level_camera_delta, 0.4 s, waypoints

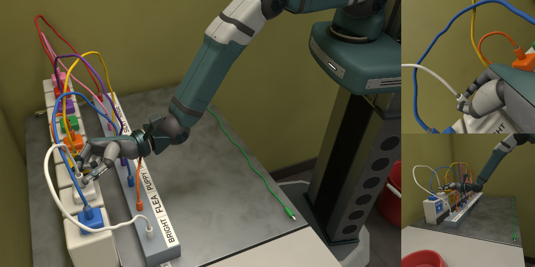R -237 525 496, -36 11 -92, -93 -4 36, 3, tips 16 33 125, 16 57 125, 7 45 62. Base. Camera 726, 1 64 77, 100 -1 0

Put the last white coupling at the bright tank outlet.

R500507503492500502497t502526490i505475488m500500500 B500500500
